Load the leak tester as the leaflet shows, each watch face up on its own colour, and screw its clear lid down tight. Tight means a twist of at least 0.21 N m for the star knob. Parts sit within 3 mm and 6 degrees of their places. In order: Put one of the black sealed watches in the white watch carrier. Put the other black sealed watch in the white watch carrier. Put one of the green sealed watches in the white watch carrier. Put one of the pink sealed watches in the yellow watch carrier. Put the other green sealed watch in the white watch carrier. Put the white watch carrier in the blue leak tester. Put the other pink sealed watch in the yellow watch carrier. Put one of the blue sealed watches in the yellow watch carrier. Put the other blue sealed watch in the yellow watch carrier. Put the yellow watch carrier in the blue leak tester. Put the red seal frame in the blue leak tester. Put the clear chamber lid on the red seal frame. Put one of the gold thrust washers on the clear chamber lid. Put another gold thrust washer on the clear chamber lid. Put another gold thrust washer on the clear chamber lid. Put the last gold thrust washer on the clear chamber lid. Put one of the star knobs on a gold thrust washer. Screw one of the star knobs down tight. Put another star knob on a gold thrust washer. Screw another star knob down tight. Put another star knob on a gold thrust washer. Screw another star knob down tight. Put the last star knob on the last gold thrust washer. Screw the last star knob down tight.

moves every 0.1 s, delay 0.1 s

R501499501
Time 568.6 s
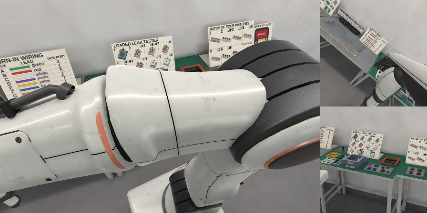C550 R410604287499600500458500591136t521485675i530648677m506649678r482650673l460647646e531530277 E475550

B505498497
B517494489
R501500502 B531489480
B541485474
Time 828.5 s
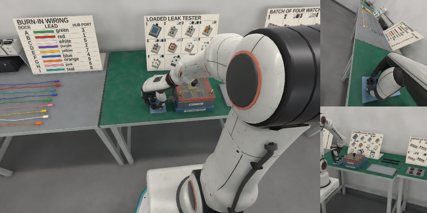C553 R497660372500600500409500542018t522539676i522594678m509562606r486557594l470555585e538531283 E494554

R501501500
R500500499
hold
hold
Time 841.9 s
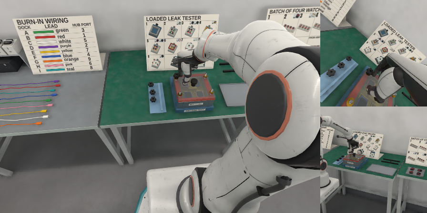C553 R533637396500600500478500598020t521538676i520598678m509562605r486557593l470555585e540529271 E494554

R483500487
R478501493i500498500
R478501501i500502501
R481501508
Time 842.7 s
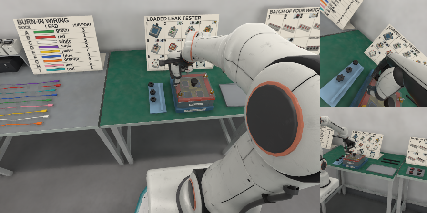C553 R521637396500600500478500598017t521538676i522591677m509562605r486557593l470555585e539529271 E494554

R517499512i498506501
R520499506
R521500499
R518500492i500498499
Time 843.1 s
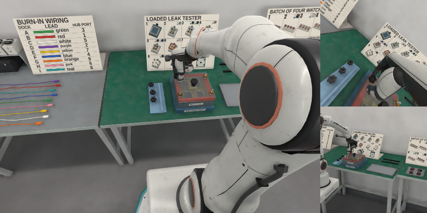C553 R527637401500600500478500598021t521538676i521600679m509562605r486557593l470555585e540530276 E494554

R513500486i500496499
R506499483i500496499
R499499482
R490500483i501494499
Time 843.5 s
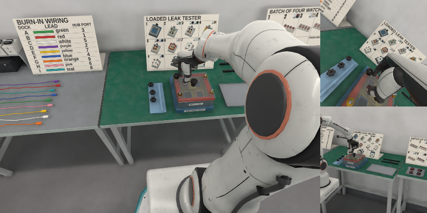C553 R533638396500600500478500598021t521538676i520600678m509562605r486557593l470555585e540529271 E494554

R483500486
R477500493i501497500
R477501501i500501500
R482501508i500503501
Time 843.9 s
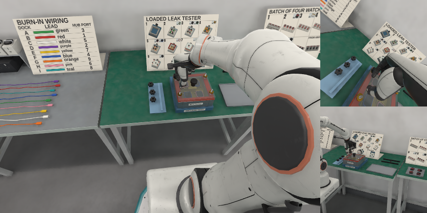C553 R527637391500600501479499598017t521538676i522590677m509561605r486557593l470555585e539529266 E494554

R487501514i499506501
R494500518i499508502
R501500517i499505501
R503499511
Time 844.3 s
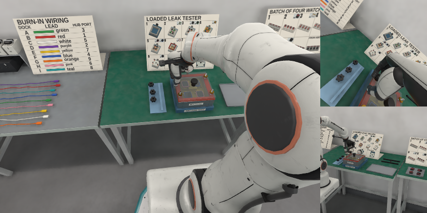C553 R521638396500600500478500598018t521538676i522593678m509562605r486557593l470555585e539529271 E494554

hold
hold
Ri499502500
R502499501
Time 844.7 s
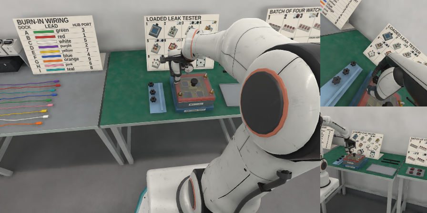C553 R522638399500600500478500598019t521538676i522595678m509562605r486557593l470555585e539530274 E494554

R508499505
R515499508i498502500
R520499505
R522500499i499499500
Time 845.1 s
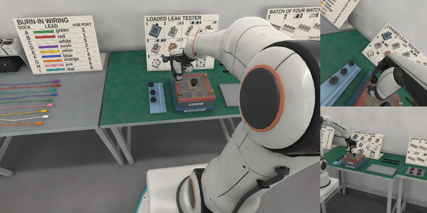C553 R525638401500600500478500598020t521538676i521598678m509562605r486557593l470555585e540530276 E494554

R518500491i500497499
R513500485i500495499
R505499483
R500500482i501496500
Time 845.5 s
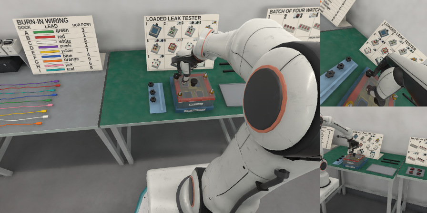C553 R532638398500600500478500598021t521538676i520598678m509562605r486557593l470555585e540530273 E494554

R500500486i501496500
R502500493i501495499
R504500507i501496499
R504500519i500498500
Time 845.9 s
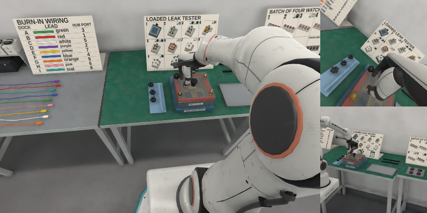C553 R533638393500600500479500598019t521538676i521595678m509561605r486557593l470555585e540529268 E494554

R497500522i500501500
R488500519
R480499513
R477499507
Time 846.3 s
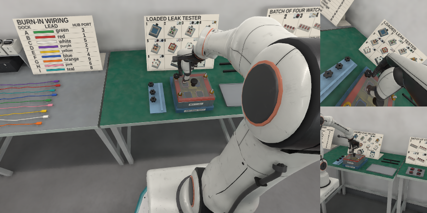C553 R532638401500600499478501598018t521538676i522594678m509562605r486557593l470555585e540530277 E494554

R484498503
hold
hold
hold
